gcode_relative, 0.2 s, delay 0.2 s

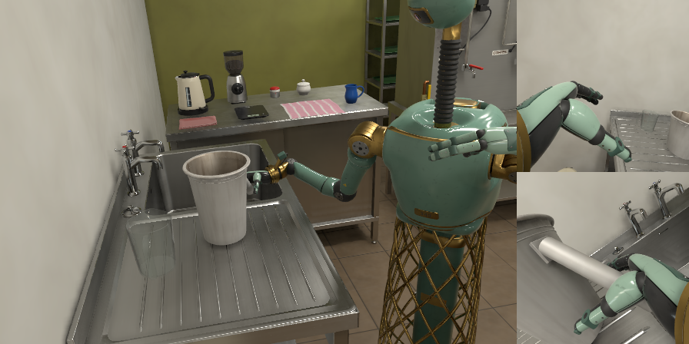R 180 -554 989, 97 16 -17, 17 -99 0, 81, tips 13 -10 103, 18 89 104, 3 90 105. L 400 100 1308, -16 -84 -51, -89 35 -30, 81, tips 13 10 103, 18 -89 104, 3 -89 105. Camera 1132 251 1600, -72 -56 -41, -58 81 -7

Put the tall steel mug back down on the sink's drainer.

T1 G91 G1 X4.8 Y0.1 Z-1.4
T2 G91 G1 X-0.4 Y0.1 Z0.1
